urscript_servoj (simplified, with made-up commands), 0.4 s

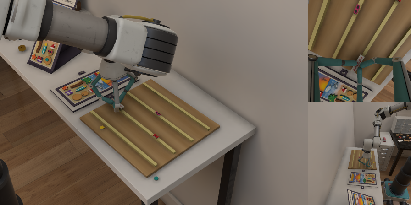R joints 64 21 -110 100 58 -68 -97, 444 8 6, 0 0 -100, -99 -11 0, 9, tips 0 -14 167, 4 5 167, -10 6 166. Torso joints 531. Base. Camera -70 -912 925, 45 62 -65, 81 -59 0
servoj([1.1147, 0.3715, -1.9204, 1.7493, 1.0205, -1.1820, -1.6856])
rq_move(242)
set_thumb([0.000, -0.014, 0.167])
set_index([0.004, 0.005, 0.167])
set_middle([-0.010, 0.006, 0.166])
set_torso([0.531])
set_base([0.000, 0.000, 0.0000])

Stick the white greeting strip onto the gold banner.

servoj([1.1306, 0.1559, -1.8538, 1.4860, 1.1414, -1.2108, -1.7450])
rq_move(247)
set_thumb([0.000, -0.012, 0.166])
set_index([0.004, 0.002, 0.166])
